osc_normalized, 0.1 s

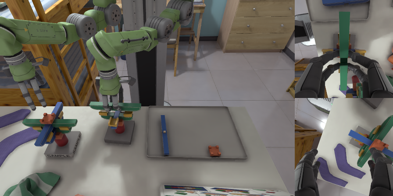R 448 -456 226, 0 1 -100, 92 39 0, 126, tips 18 -74 147, 18 74 147, -18 74 147, -18 -74 147. L 498 -153 183, 0 0 -100, 99 -16 0, 13, tips 19 14 145, 18 -15 145, -18 -14 145, -18 15 145. Base. Camera 1000 -44 688, -73 3 -69, 6 100 -3

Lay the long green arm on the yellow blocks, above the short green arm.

[0.000, 0.000, 0.000, 0.000, 0.000, 0.000, -1.00, 0.000, 0.000, 0.000, 0.000, 0.000, 0.000, 0.000, 0.000, 0.000, 0.000, 0.000, 0.000, 0.000, -0.001, -0.023, 0.000, -0.005, -0.004, 1.00, 0.000, 0.000, 0.000, 0.000, 0.000, 0.000, 0.000, 0.000, 0.000, 0.000, 0.000, 0.000, 0.000, 0.000, 0.000]
